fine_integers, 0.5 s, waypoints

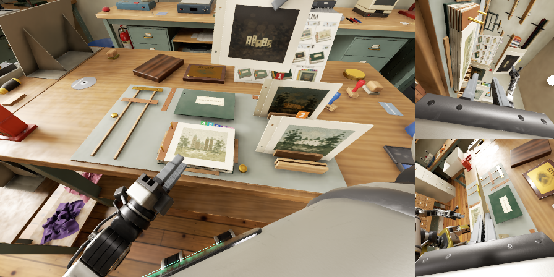R 516 -359 350, 15 76 -64, 80 -47 -38, 3. L 307 -22 96, 60 -80 3, 3 6 100, 30. Base. Head -20 52. Camera 111 -26 434, 58 -21 -79, -34 -94 0
51566,-35911,35011,-21303,-9855,-6496,329,30688,-2172,9553,14614,5390,4608,3004,0,0,0,-3496,9066

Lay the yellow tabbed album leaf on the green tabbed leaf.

48799,-27883,30426,-19155,-5102,-2830,0,30684,-2160,9561,14594,5371,4617,3004,-4,-4,-2,-3494,9064
